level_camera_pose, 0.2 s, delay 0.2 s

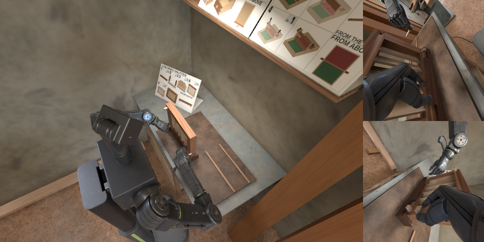R -43 1097 587, 35 92 19, -48 0 88, 3, tips 13 29 104, 13 51 105, 6 38 54, -8 36 48, -18 35 44. L -180 1139 817, 17 94 29, -82 -3 58, 13, tips 12 -21 105, 13 -58 106, 6 -36 62, -8 -34 56, -18 -32 50. Base. Camera 1278, -4 78 62, 100 5 0
R489774397535592519452500588003t500500500i500500500m500500500r500500500l500500500 L455785454517594529418497558013t500500500i500500500m500500500r500500500l500500500 B500500500

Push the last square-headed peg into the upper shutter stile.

R482753405535591519452500588000t501505498i501494498m500499501r500500501l501500500 L455785454517594529418497558014i499500500r500500499l500500499
